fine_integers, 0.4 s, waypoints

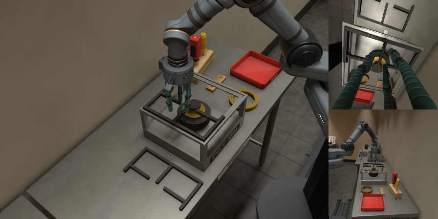R 592 -59 225, 2 1 -100, 94 34 2, 51. Base. Camera 609 791 1087, 3 -69 -72, -100 3 -7
59161,-5856,22473,18015,25623,248,5051,0,0,0

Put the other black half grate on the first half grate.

59024,-6207,18081,18042,25632,113,5051,3,-2,1
